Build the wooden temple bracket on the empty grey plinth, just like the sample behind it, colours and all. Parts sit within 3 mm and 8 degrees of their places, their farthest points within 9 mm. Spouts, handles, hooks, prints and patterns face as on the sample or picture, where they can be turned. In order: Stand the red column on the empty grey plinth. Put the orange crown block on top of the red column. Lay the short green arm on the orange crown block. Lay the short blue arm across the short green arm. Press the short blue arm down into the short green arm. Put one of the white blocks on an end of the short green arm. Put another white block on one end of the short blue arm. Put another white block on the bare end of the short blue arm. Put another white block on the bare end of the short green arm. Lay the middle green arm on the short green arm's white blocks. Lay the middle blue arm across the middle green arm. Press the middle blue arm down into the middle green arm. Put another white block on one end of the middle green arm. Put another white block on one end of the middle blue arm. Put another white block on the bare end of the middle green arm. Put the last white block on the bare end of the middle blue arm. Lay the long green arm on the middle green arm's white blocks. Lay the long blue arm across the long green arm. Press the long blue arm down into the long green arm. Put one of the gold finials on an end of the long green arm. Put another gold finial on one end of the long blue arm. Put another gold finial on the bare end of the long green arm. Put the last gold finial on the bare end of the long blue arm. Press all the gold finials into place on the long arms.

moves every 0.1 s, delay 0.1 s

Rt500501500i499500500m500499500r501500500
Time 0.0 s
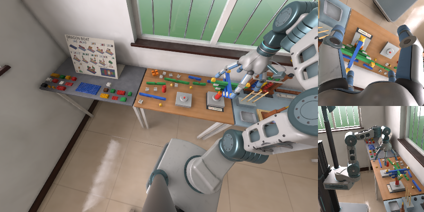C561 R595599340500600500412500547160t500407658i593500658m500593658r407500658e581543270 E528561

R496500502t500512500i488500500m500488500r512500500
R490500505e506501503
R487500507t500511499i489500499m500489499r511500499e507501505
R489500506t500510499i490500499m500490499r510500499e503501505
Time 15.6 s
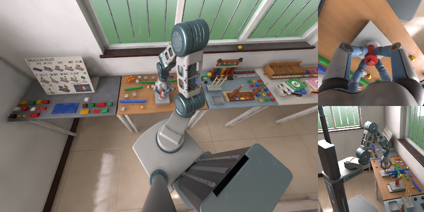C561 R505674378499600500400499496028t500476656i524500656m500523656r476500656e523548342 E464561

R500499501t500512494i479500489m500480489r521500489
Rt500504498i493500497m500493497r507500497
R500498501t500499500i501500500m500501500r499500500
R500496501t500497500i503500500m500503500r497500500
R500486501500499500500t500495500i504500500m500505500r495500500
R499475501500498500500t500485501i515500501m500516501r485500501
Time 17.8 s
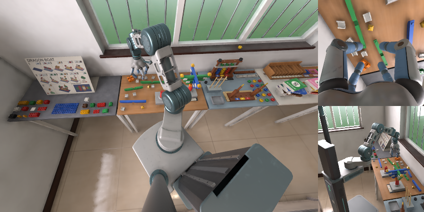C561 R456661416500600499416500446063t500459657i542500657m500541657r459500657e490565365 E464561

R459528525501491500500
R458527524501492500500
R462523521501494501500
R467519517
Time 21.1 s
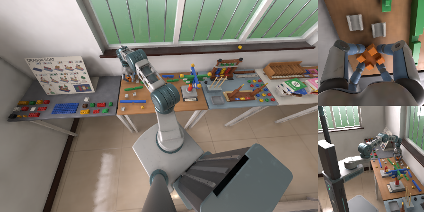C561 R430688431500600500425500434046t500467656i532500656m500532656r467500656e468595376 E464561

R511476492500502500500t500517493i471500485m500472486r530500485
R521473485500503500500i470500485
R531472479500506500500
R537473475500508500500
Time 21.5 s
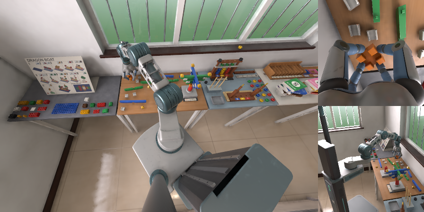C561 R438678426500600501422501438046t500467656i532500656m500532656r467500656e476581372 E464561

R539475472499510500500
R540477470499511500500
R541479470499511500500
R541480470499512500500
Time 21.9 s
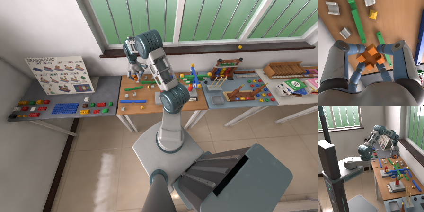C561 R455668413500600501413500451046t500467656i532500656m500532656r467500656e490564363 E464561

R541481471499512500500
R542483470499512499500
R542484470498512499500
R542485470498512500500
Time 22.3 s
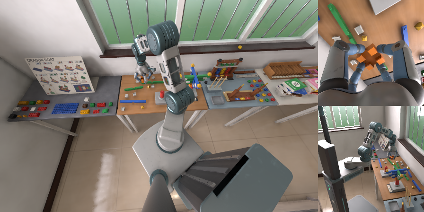C561 R472660401500600501406500467046t500467656i532500656m500532656r467500656e505553352 E464561

R543486470499512500500
R544488469499511500500e537486469
R543490469499510499500e536489469
R543493470499508499500
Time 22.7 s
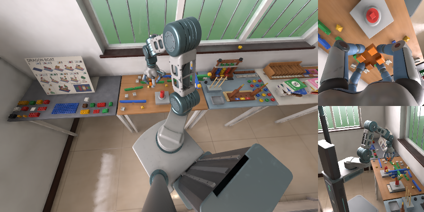C561 R490655388500600501402500482046t500467656i532500656m500532656r467500656e520546338 E464561

R538499474499505500500
R531504478499503500500
R521508485
R511511492
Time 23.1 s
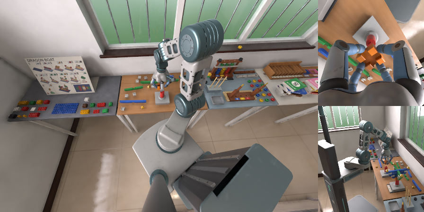C561 R503656379500600500401500488046t500467656i532500656m500532656r467500656e528544330 E464561

R504511497
R501508499
R500504500
R500501500
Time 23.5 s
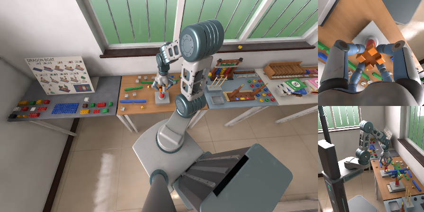C561 R505660377500600500401500488046t500467656i532500656m500532656r467500656e528545331 E464561

hold
hold
R500503500500495500500
R501507500500492501500
R501506500500494501500
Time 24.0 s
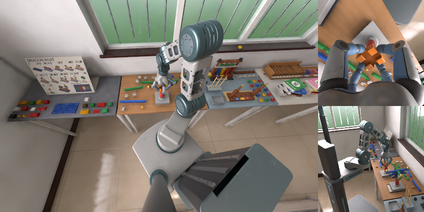C561 R505661378500600500401500483046t500467656i532500656m500532656r467500656e528545332 E464561

R501503499
R499503499
R499505500
R499506501
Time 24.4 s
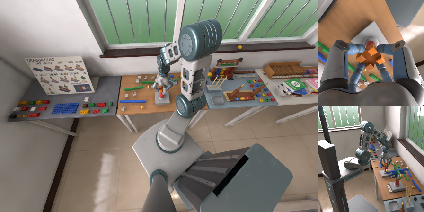C561 R505662377499600500402499480046t500467656i532500656m500532656r467500656e528545333 E464561

R500507500
R500509500
R500509500
R500507500
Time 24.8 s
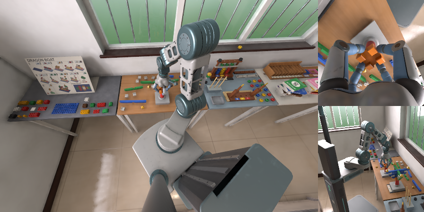C561 R505665378499600500402499480046t500467656i532500656m500532656r467500656e527546335 E464561

Rt500516494m500471485
R501503500
R501501500t500518493
R501501500
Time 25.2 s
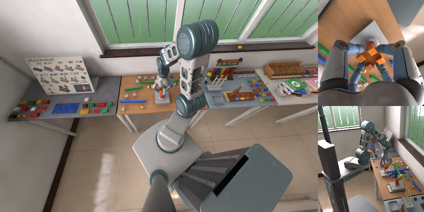C561 R505665378499600500402499480046t500467656i532500656m500532656r467500656e527546335 E464561

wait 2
R501500500t500509497i484500494m500485494r516500494
R501499500t500499500i499500500m500499500r499500500
R501498500t500498500i502500500m500502500r498500500
R500496500t500496500i504500500m500504500r496500500
R500487500t500494500i507500500m500507500r494500500
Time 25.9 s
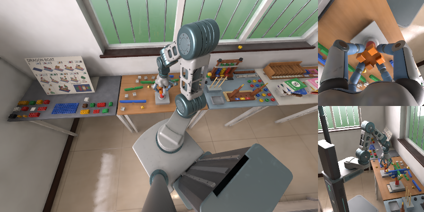C561 R505665377499600500402499480050t500465656i534500657m500534657r465500657e527545334 E464561

R501477502t500494501i508500500m500508500r493500500
R503470507i506500501m500506501
R505469514
R509477525t500499501r499500501
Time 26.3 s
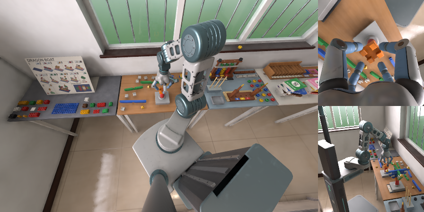C561 R506654380499600500402499480064t500459657i542500657m500542657r458500657e531544328 E464561

R513487535500499499500
R516500543500494499500
R517509545500489500500
R518515542500485500500
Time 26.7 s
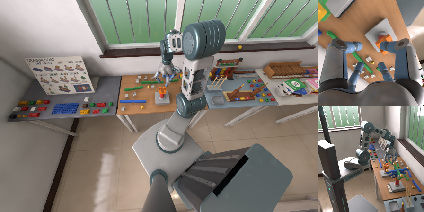C561 R511650395499600500403499474066t500458657i543500658m500543657r457500658e530547339 E464561

R516518538501483500500
R514520534501481499500
R514521531501481499500
R514523530501481500500
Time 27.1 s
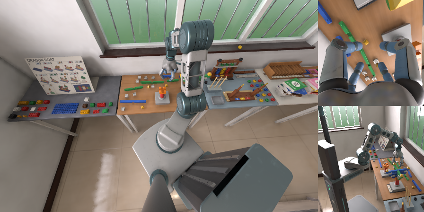C561 R518658410500600499413499451066t500458657i543500658m500543657r457500658e530554353 E464561

R514524529501481500500
R514527529501480500500
R515530528501482499500
R516532524501487499500
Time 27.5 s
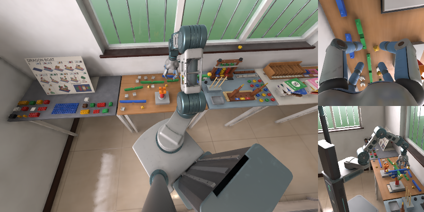C561 R524669422500600499430499428066t500458657i543500658m500543657r457500658e531564365 E464561

R515532518502492500500
R512526509501496500500
R509519503501499500500
R504513500
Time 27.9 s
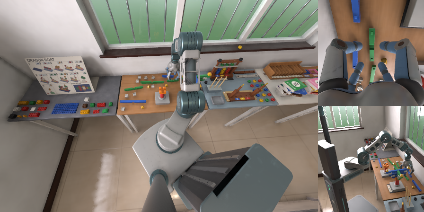C561 R530680429500600499438499421066t500458657i543500658m500543657r457500658e533572372 E464561

R501509499
hold
hold
R500500500
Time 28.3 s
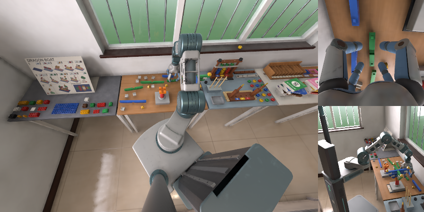C561 R531684429500600500438500421066t500458657i543500658m500543657r457500658e533573373 E464561

hold
R500501500t500506500i494500500m500494500r507500500
R501505499t500512500i488500500m500488500r513500500
R501510498t500511500i488500500m500488500
R501511498t500506498i491500497m500491497r509500497
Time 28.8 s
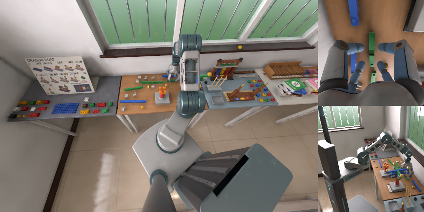C561 R531685428500600500438500421051t500466658i536500658m500536658r465500658e533573373 E464561

R500510499t500502500i496500500m500496500r503500500
R500508500t500506498i491500497m500492497r509500497
R500506500t500501501i500500501m500500501r499500501
R500503500t500504499i494500498m500494498r507500498
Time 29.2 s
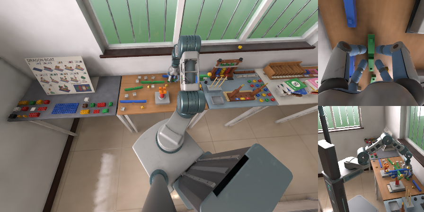C561 R531689428500600500438500421035t500473656i526500656m500527656r474500656e533576374 E464561

Rt500497502i504500502m500503502r496500502
Rt500498500r497500501
Rt500498501
Rt500505500i496500500m500496500r504500500
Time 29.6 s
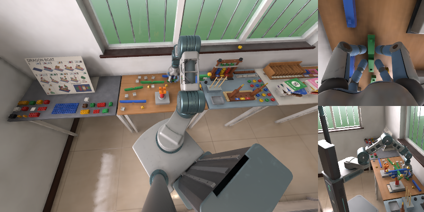C561 R531690428500600500438500421039t500470657i529500658m500529657r471500657e533576374 E464561

Rt500510500i495500500m500495500r504500500
Rt500505500i495500500r505500500
Rt500505500i495500500m500496500r504500500
Rt500501500i495500500m500496500r504500500
